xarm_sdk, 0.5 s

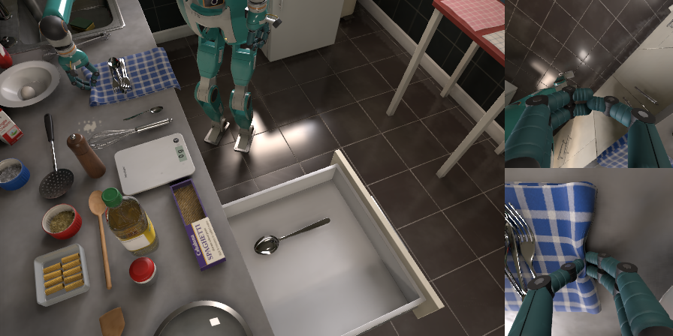R 599 -277 928, -3 5 -100, 63 -77 -5, 0, tips 0 -15 145, 12 2 146, -12 2 146. L 352 277 1036, 0 1 -100, 97 -23 0, 0, tips 0 6 128, 12 -3 130, -12 -3 130. Base. Camera 1309 571 1832, -51 -17 -84, -31 95 0
right.set_servo_cartesian([599.1, -277.2, 928.5, -176.9, -0.3, 39.3])
right.set_gripper_position(0)
right.move_thumb(0.0, -15.0, 145.0)
right.move_index(11.5, 2.4, 145.8)
right.move_middle(-11.5, 1.9, 146.1)
left.set_servo_cartesian([351.8, 277.2, 1036.3, 180.0, -0.4, 76.6])
left.set_gripper_position(0)
left.move_thumb(0.0, 6.1, 128.4)
left.move_index(11.5, -2.9, 130.1)
left.move_middle(-11.5, -2.9, 130.2)
base.move(0.0, 0.0, 0.0)

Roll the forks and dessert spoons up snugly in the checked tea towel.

right.set_servo_cartesian([595.2, -272.8, 950.1, -179.5, -0.6, 39.4])
right.move_thumb(0.0, 9.4, 131.6)
right.move_index(11.5, -15.0, 135.4)
right.move_middle(-11.5, -16.9, 135.3)
left.set_servo_cartesian([351.9, 277.2, 1036.4, 179.9, -0.4, 76.6])
left.move_thumb(0.0, 6.2, 129.0)
left.move_index(11.5, -2.2, 129.9)
left.move_middle(-11.5, -2.3, 130.0)
base.move(0.1, 0.0, 0.0)
